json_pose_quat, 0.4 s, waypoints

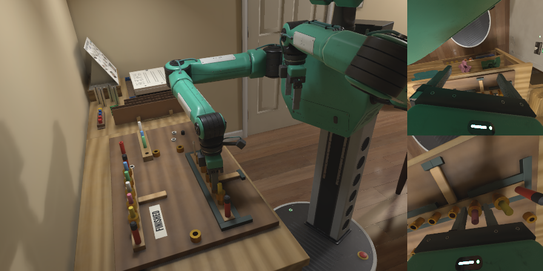R 559 -94 82, 1 0 -100, 50 87 0, 38. L 247 -37 294, -1 0 -100, 67 74 -1, 110. Base. Camera 1006 484 678, -51 -70 -50, -78 62 -8
{"right": {"position": [0.559, -0.094, 0.082], "rotation": [0.004, 0.258, 0.966, 0.000], "gripper": 0.038}, "left": {"position": [0.247, -0.037, 0.294], "rotation": [0.004, -0.358, -0.934, 0.003], "gripper": 0.110}, "base": [0.000, 0.000, 0.000]}

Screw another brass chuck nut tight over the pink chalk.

{"right": {"position": [0.559, -0.093, 0.082], "rotation": [0.004, 0.032, 0.999, 0.001], "gripper": 0.024}, "left": {"rotation": [0.004, -0.358, -0.934, 0.002]}}
